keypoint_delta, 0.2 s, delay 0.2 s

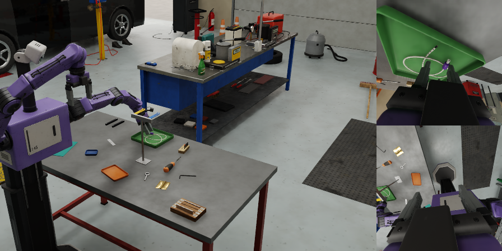R -479 679 1727, 0 100 0, -58 0 -81, 94. L -254 1220 2523, 43 89 -15, 33 0 94, 44. Base. Camera 1257, 0 42 91, 100 -1 0

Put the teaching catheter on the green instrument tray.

R500500499 L500422500500501499500501500 B500500500
